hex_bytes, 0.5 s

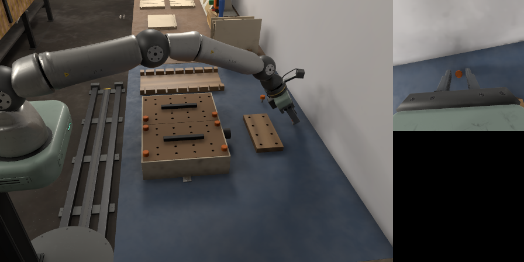R 343 661 961, 59 81 1, 1 0 -100, 34. Base. Camera 1458, 1 60 80, 100 -1 0

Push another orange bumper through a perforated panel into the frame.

8187FE7E1800800800FEE800800800
